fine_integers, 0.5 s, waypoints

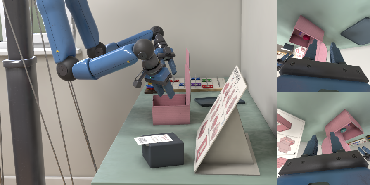R 514 -234 162, 33 48 -81, -77 63 6, 40. L 529 255 166, 28 -53 -80, 84 53 -5, 40. Base. Camera 530 -1939 517, -7 98 -20, 100 6 -4
51412,-23390,16243,-10857,23364,4176,4000,52933,25497,16647,12182,22580,-4713,3961,0,0,0

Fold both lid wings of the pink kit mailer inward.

59270,-22988,17527,-16803,19338,6386,3700,60048,24848,17715,17611,18488,-6775,3661,5,-17,-1
